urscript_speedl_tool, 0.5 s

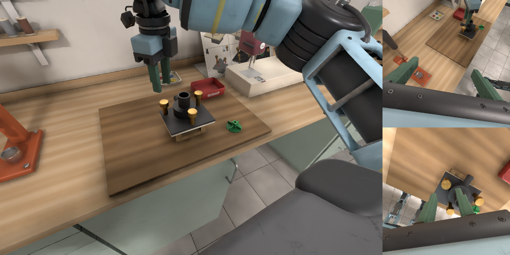R -77 221 390, 0 100 0, 39 0 92, 38. L -386 31 126, 39 67 63, 76 16 -63, 110. Base. Head -29 45. Camera 1306, 0 70 71, 100 0 0

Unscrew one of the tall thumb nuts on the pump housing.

speedl(in_tool([0.000, -0.001, 0.018, 0.00, -0.01, 0.16]), a=5) # right
rq_move(166) # right
speedl(in_tool([0.000, 0.000, 0.000, 0.00, 0.00, 0.00]), a=5) # left
rq_move(0) # left
set_base([0.000, 0.000, 0.000])
set_head([0.00, 0.00])
